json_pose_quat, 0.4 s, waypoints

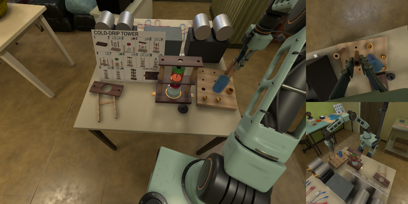R 631 -96 188, 0 0 -100, -96 -26 0, 21. Base. Camera -16 156 696, 49 16 -86, 32 -95 0
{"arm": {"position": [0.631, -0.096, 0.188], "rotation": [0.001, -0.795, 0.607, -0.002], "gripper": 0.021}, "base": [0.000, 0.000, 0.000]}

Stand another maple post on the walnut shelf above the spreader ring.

{"arm": {"position": [0.598, 0.015, 0.278], "gripper": 0.000}}
